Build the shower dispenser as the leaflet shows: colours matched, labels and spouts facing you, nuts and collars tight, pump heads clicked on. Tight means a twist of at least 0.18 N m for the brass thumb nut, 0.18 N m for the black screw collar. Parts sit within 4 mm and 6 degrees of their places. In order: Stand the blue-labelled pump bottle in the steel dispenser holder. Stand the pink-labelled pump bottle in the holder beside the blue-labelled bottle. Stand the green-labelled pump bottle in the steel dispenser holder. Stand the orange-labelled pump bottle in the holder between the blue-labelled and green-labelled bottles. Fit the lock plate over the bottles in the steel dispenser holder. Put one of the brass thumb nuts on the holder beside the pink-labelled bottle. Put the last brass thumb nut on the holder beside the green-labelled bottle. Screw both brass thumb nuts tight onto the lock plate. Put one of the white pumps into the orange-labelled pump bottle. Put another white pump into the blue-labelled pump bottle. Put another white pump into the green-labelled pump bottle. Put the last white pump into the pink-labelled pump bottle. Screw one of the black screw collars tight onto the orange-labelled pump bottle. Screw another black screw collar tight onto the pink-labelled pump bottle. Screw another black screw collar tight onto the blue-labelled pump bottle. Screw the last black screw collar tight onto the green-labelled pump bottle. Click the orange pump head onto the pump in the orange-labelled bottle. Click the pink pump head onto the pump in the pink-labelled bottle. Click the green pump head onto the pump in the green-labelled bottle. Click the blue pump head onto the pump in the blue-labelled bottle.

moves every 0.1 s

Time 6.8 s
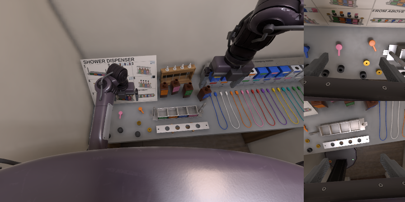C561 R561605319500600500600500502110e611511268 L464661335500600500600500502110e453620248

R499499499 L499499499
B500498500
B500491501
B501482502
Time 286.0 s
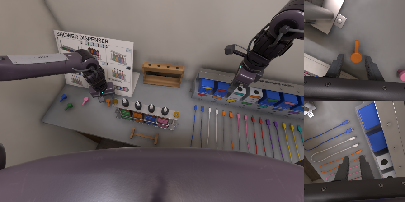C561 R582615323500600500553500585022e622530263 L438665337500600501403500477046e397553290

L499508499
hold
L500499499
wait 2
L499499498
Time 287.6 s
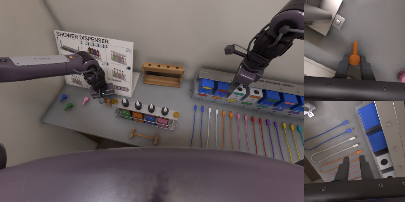C561 R582615323500600500553500585022e622530263 L438666336500600501403500477023e397554290

L500493499
L500482498500501500500
L503470497501504500500e496482498
L508459494500507500500
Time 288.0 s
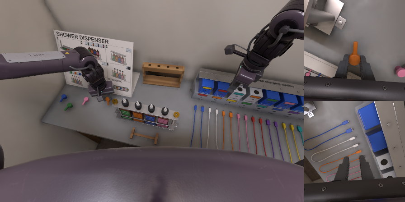C561 R582615323500600500553500585022e622530263 L439659336500600502402500480022e396550288

L513453491500510500500
L517453490500511500500
L521455488499510500500
L525458486499510500500
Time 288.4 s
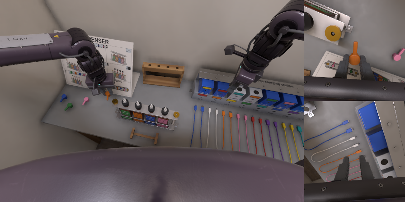C561 R582616323500600500553500585022e622530263 L446639332500600502400500495022e394541287

L531463483500510500500e514476507
L535468481500510501500e520472510
L538473479500511500500e525473511
L541479478499511500500e528476512
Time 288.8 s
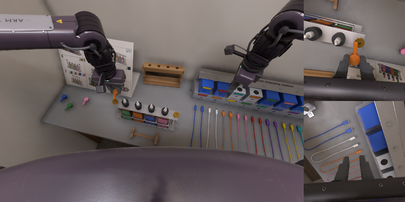C561 R582616323500600500553500585022e622530263 L462624324500600502401500511022e401529290

L542484477499510500500e529484513
L541488478500510500500e529491513
L536492480500508500500e526495512
L526495485500506499500e520496508
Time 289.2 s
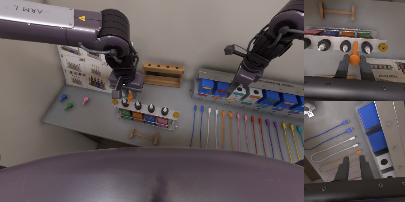C561 R582616323500600500553500585022e622530263 L480619315499600501403499526022e413524295

L515497491500504499500e512499505
hold
hold
hold
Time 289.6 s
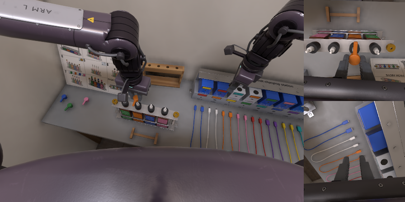C561 R582616323500600500553500585022e622530263 L484618313500600501404500529022e416523297

hold
L499503499500499500500
L499508500500498500500
L499511500500498499500
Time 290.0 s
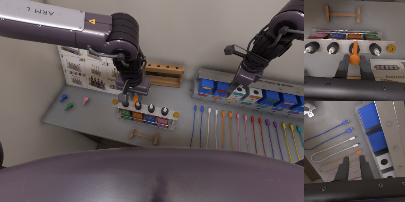C561 R582616323500600500553500585022e622530263 L484620313500600501404500527022e416524297

L499512500500498499500
L498511500
L499508500
L499505499
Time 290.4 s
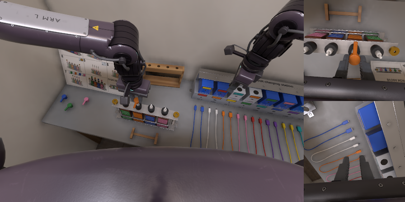C561 R582616323500600500553500585022e622530263 L484624314501600501403500526022e417527298

hold
hold
hold
L499497499
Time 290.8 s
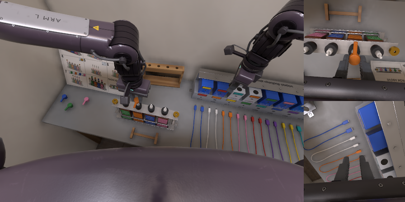C561 R582616323500600500553500585022e622530264 L484624314501600501403500526022e417527298

L499489498
L499484498
L499484498
L499490498
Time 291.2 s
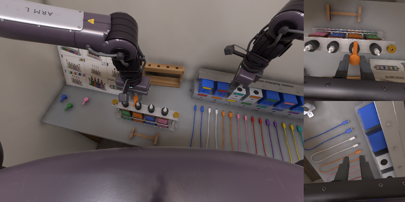C561 R582616323500600500553500585022e622530263 L484619313501600501403500526022e416524297

hold
hold
hold
L499509499
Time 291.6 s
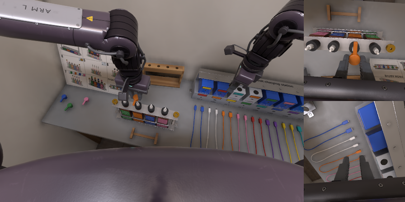C561 R582616323500600500553500585022e622530263 L484618314501600501403500526022e416524297

L499517499500499500500
L499517499
L499512499
L499506499501500500500
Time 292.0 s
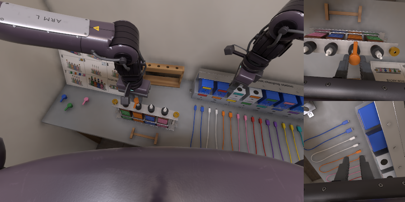C561 R582616323500600500553500585022e622530263 L484625314500600501403500525022e417528298

hold
hold
hold
L499503499
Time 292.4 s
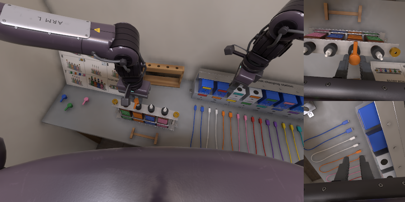C561 R582616323500600500553500585022e622530263 L484626314500600501403500525022e417528298

L499506499
L499508499
L499510499e503502502
L499513499
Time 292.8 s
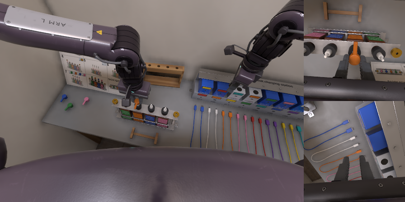C561 R582616323500600500553500585022e622530264 L484627315500600502403500525022e417529300

L498515499
hold
L498513499
L498506498
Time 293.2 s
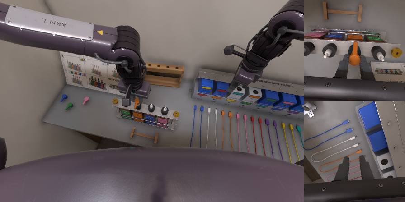C561 R582616323500600500553500585022e622530265 L484627315500600502403500525023e418528300

L498498498
L499496498
hold
L499497497
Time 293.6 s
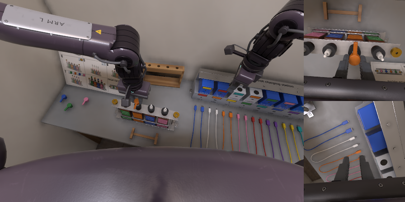C561 R582616323500600500553500585022e622530263 L484627313500600502403500525022e417528298

hold
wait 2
L499499499
hold
hold
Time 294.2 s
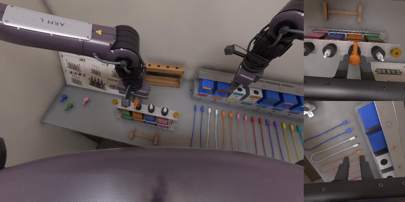C561 R582616323500600500553500585022e622530263 L484627314500600502403500525022e417528298

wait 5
L499499499500500500524
hold
hold
hold
hold
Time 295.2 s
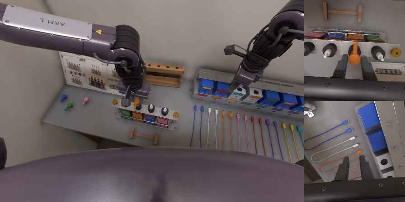C561 R582616323500600500553500585022e622530263 L484627314500600501403500525035e417528299

hold
hold
L498492499
L497481498
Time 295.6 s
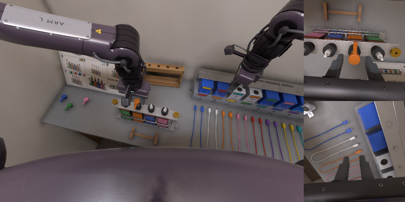C561 R582616323500600500553500585022e622530263 L484625314500600501403500525046e417527298

L486477502
L469482510
L457492514
L452501516500501500500
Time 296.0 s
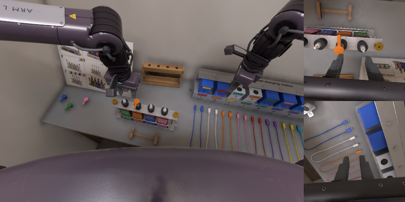C561 R581616323500600500553500585022e621530263 L472618318500600501403500525046e406524292

L453507517e474503484
L455513516500501500500e479505486
L456518515
L458523514500501500500
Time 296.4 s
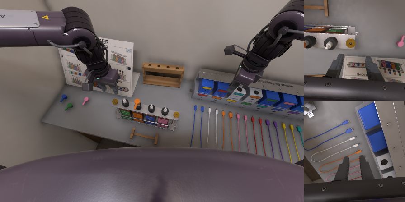C561 R582616323500600500553500585022e622530263 L452624325501600501404500526046e395527285

L459525514
L459527514500501501500
L461528514501502501500
L461528514501501500500e491520496
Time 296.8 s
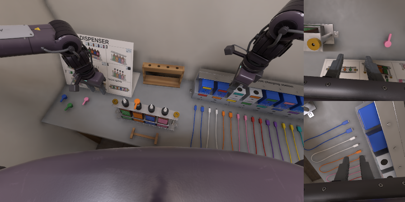C561 R582616323500600500553500585022e622530263 L434636332500600501404500529046e390534282

L461528514e492523497
L461528514501501500500e496522499
L462528513e499519501
L464528512
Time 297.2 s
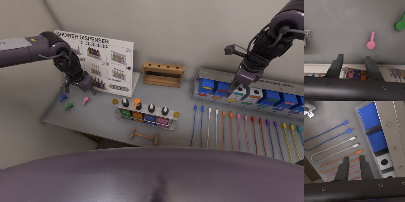C561 R582615323500600500553500585022e622530263 L417649339500600501405500530046e387542280

L472524510
L482519506
L491511503
hold
